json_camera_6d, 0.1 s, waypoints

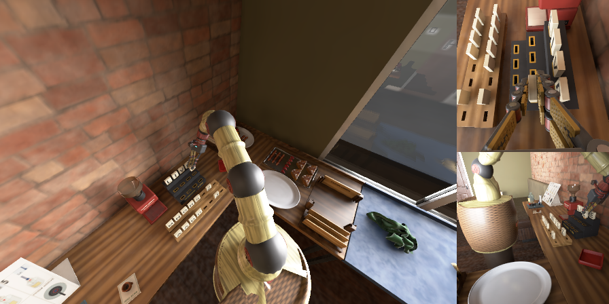R -252 94 1044, -38 88 29, -78 -47 40, 13. Base. Camera 1046, 0 -65 -76
{"arm": {"position": [-0.252, 0.094, 1.044], "rotation": [-0.492, 0.072, -0.868, -0.783, -0.473, 0.405], "gripper": 0.013}, "base": [0.000, 0.000, 0.000]}

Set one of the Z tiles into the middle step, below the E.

{"arm": {"position": [-0.252, 0.104, 1.056], "rotation": [-0.494, 0.072, -0.867, -0.782, -0.473, 0.406], "gripper": 0.000}, "base": [0.001, 0.000, 0.000]}
